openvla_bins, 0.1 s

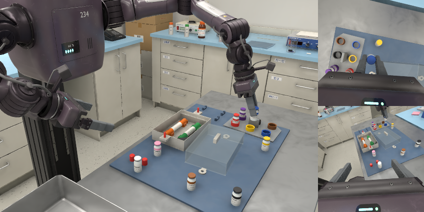R -163 27 755, 63 22 74, 62 43 -65, 110. L 332 18 994, 32 92 24, -48 37 -79, 23. Base. Camera 1420, 0 -90 -43

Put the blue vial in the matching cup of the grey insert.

128 128 128 128 128 128 255 143 131 138 128 120 126 44 128 128 128
